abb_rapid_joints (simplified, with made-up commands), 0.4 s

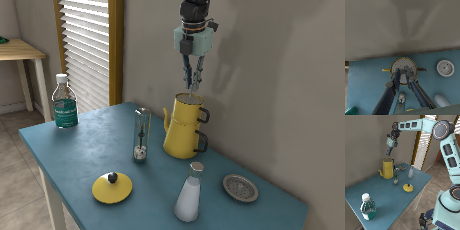R joints 9 33 -6 67 8 61 -15, 686 -122 271, 34 0 -94, -2 -100 -1, 16. Torso joints 420. Base. Camera 97 -380 468, 79 42 -45, 53 -84 14
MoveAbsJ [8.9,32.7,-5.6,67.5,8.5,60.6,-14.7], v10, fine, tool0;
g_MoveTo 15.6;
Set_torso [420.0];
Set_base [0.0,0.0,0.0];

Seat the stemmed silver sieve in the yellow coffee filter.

MoveAbsJ [9.1,34.0,-5.1,73.5,8.9,53.4,-15.6], v150, fine, tool0;
g_MoveTo 0.0;
